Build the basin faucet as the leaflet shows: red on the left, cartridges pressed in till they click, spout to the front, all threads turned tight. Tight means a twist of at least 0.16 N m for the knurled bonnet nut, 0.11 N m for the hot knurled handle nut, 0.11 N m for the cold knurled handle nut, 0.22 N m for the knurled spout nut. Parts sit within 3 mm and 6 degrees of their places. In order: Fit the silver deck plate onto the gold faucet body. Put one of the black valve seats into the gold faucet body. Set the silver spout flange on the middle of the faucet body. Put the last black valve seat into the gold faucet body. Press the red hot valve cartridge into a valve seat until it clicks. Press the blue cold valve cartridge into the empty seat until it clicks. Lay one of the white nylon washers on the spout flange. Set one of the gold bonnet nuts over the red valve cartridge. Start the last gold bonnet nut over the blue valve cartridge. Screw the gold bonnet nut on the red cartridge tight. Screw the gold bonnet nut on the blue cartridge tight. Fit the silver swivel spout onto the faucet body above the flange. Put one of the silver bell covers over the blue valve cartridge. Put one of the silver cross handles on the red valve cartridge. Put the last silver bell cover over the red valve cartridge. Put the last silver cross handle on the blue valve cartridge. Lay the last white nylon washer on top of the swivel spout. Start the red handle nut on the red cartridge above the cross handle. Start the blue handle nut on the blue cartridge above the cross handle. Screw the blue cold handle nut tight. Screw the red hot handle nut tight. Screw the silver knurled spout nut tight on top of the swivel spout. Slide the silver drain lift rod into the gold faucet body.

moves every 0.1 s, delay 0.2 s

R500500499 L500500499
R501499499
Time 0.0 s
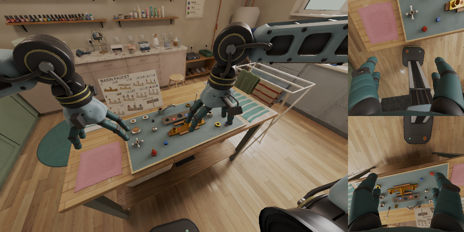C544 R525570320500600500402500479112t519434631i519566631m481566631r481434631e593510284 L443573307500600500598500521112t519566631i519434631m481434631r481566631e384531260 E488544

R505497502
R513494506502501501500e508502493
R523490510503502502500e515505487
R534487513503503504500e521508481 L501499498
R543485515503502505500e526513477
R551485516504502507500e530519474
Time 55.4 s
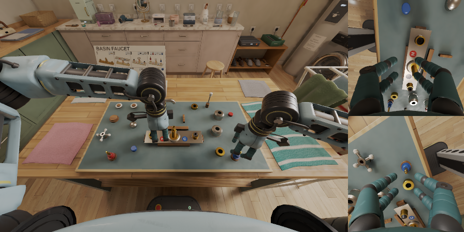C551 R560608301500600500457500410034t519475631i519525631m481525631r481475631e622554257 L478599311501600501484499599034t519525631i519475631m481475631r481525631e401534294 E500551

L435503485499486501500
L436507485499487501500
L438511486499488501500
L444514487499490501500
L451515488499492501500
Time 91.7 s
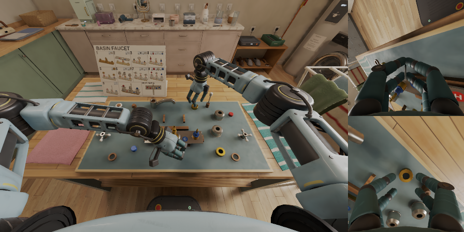C551 R527614373500600500573500568039t518472631i519527631m481528631r481472631e567557307 L503616297558581490424558529000t518504628i519494630m481493630r481505630e397555294 E500551

L499514494491492491500
L499517495493493493500
L499518497495496495500
L500516498
L500511498499499499500
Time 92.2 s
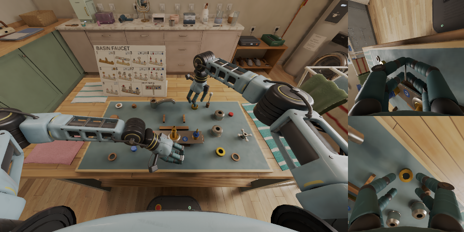C551 R528614373500600500573500568039t518472631i519527631m481528631r481472631e567557307 L502622295569572488430570514000t518504628i519494630m481493630r481505630e392562289 E500551

hold
hold
hold
L501500499
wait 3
L502498498t500492496i500515492m500516492r500484492
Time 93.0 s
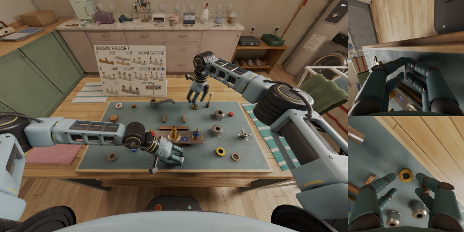C551 R528614373500600500573500568039t518472631i519527631m481528631r481472631e567557307 L502625295569571488430571512000t518504628i519494630m481493630r481505630e392564289 E500551

L503496498t500501500i500501500m500501500r500501500
L503495498t500503501i500496501m500498500r500502500
L500495499t500501500i500499500m500500499r500500499e500496501
L496496500t500503500i500496500m500498499r500501499e496495498
L493496500t500501500i500499500m500500499r500499500e494495496
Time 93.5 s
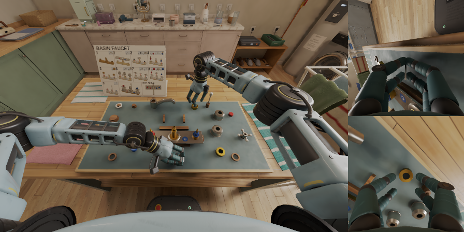C551 R527614373500600500573500568039t518472631i519527631m481528631r481472631e567557307 L503624295569571488430570512000t518505629i519493630m481491631r481508631e392564289 E500551

L490497501t500511501i500489500m500490500r500512500
L487497501t500508502i500492501m500493501r500509501
L486497501t500513502i500487501m500489501r500513501
L486496501t500507501i500493500m500495500r500506500
L490493501502502503500t500510501i500491500m500492500r500508500
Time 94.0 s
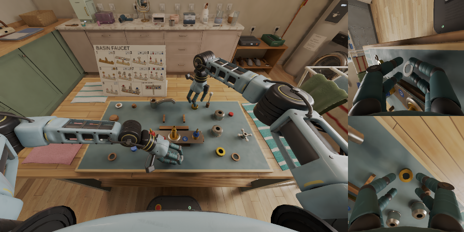C551 R528614373500600500573500568039t518472631i519527631m481528631r481472631e567557307 L499622296570571488430571512014t518515630i519484631m481483631r481517631e389562286 E500551

L494490500503503507500t500506500m500495500r500505500
L498489500505505510500t500507500i500493500m500493500r500506500
L500489500506506513500
L501491500507506514500m500497500r500503500
L502492499507506514500
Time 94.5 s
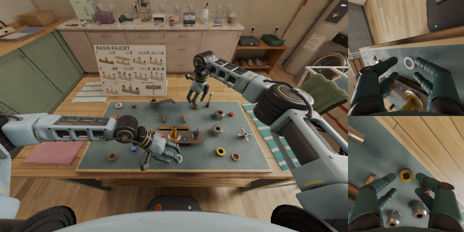C551 R528614373500600500573500568039t518472631i519527631m481528631r481472631e567557307 L496619296563577488426564518034t518525631i519475631m481475631r481525631e388559286 E500551

L503493499506506514500
L505493499506506514500
L506493499506506515500
L506494499506506515500
L507495499505506515500e534481519
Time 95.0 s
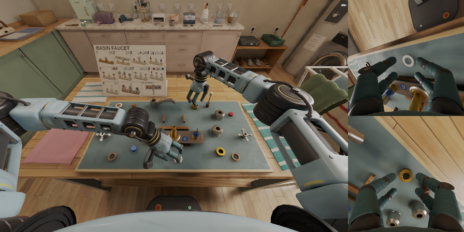C551 R528614373500600500573500568039t518472631i519527631m481528631r481472631e567557307 L496616296543590491415543531038t518527631i519473631m481473631r481527631e398551295 E500551

L507497499505506515500
L507497499505505515500
L507498499505505515500
L508497499504505515500
L509497499504505515500
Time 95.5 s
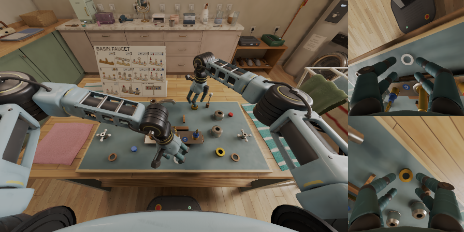C551 R527615373500600500573500568039t518472631i519527631m481528631r481472631e567558307 L498616296521598496411521541038t518527631i519473631m481473631r481527631e413544302 E500551

L510497499504504514500
L509497499503504513500
L506498498
L503499499501501504500
hold
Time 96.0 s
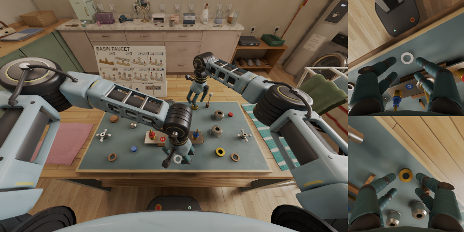C551 R527615373500600500573500568039t518472631i519527631m481528631r481472631e567558307 L502615296501600499412501547038t518527631i519473631m481473631r481527631e428540306 E500551

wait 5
L499500499
hold
hold
hold
L499506499
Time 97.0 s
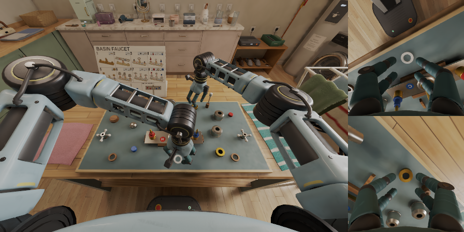C551 R527615373500600500573500568039t518472631i519527631m481528631r481472631e567558307 L502615297500600500412500547038t518527631i519473631m481473631r481527631e429540306 E500551

L498514500
L498523500
L497528499
L497527499
L498522499
L499515499
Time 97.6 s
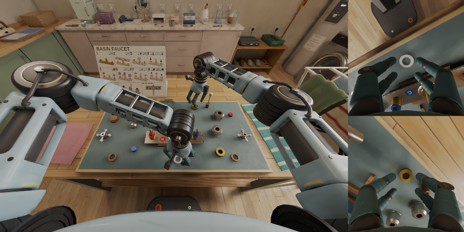C551 R527615373500600500573500568039t518472631i519527631m481528631r481472631e567558307 L501622297500600500412500547038t518527631i519473631m481473631r481527631e429543306 E500551

L499508499
L499506499t500495500i500505500m500506500r500494500
Lt500489500i500511500m500511500r500489500
hold
Lt500489500i500511500m500511500r500488500
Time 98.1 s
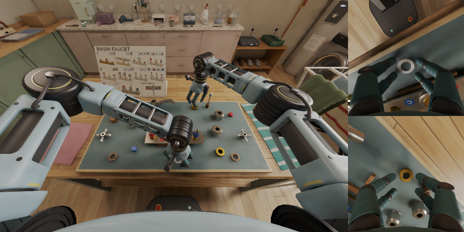C551 R527615373500600500573500568039t518472631i519527631m481528631r481472631e567558307 L501627297500600500412500547037t518526631i519473631m481474631r481527631e430546307 E500551

Lt500498500i500505499m500505499r500494499
Lt500493498i500512496m500512496r500485496
L500506498499501500500t500489495i500519492m500518492r500477492
Lt500489496i500518493m500518493r500477492
Li500512495m500512495
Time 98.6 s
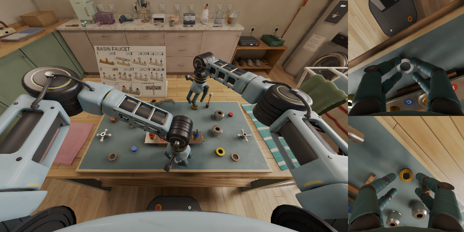C551 R528615373500600500573500568039t518472631i519527631m481528631r481472631e567558307 L501627298500600501412499547011t518514630i519487629m481487629r481519630e430546307 E500551

hold
Lr500485494
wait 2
L501503498
L501501498
L501500498
L500498498
L500495498
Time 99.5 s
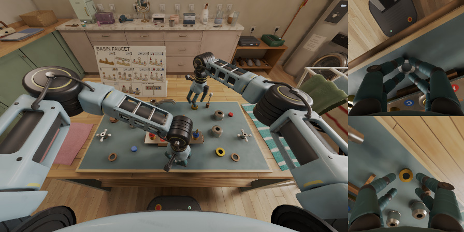C551 R528615373500600500573500568039t518472631i519527631m481528631r481472631e567558307 L501627297500600500412500548006t519512629i519490629m481490629r481513629e430546307 E500551

L500493498
L500491499
L500490499
L500490499
L499490499
